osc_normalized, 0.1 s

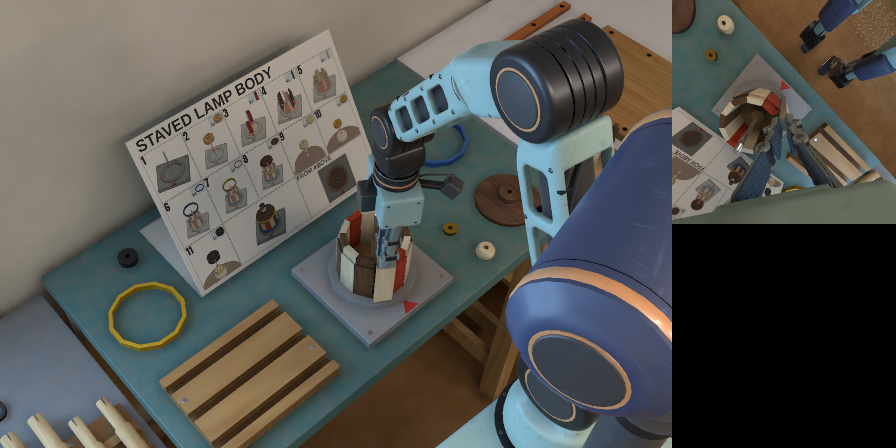R 397 -39 961, 1 1 -100, -89 45 0, 9. Base. Camera -162 518 2028, 48 -39 -78, -62 -78 1

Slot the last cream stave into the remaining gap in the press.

[0.024, -0.012, -0.004, 0.000, 0.000, 0.000, 1.00, 0.000, 0.000, 0.000]
